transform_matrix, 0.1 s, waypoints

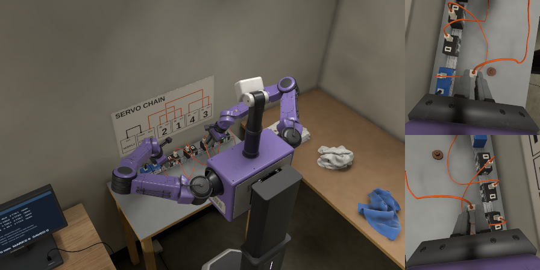R 470 -96 152, 27 39 -88, 96 -4 28, 16. L 479 163 153, 10 -41 -91, -99 4 -12, 16. Base. Camera -698 775 1550, 60 -43 -67, -58 -81 0
right matrix: -0.077 0.959 0.272 0.470 0.921 -0.036 0.388 -0.096 0.382 0.280 -0.881 0.152; gripper: 0.016
left matrix: -0.084 -0.992 0.095 0.479 -0.912 0.038 -0.408 0.163 0.401 -0.121 -0.908 0.153; gripper: 0.016
base: 0.000 0.000 0.000

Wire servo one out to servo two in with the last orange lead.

right matrix: -0.023 0.994 0.103 0.505 0.813 -0.041 0.581 -0.086 0.582 0.097 -0.807 0.163; gripper: 0.000
left matrix: -0.053 -0.998 0.014 0.512 -0.811 0.035 -0.584 0.125 0.583 -0.043 -0.811 0.162; gripper: 0.000
base: 0.000 0.000 -0.001
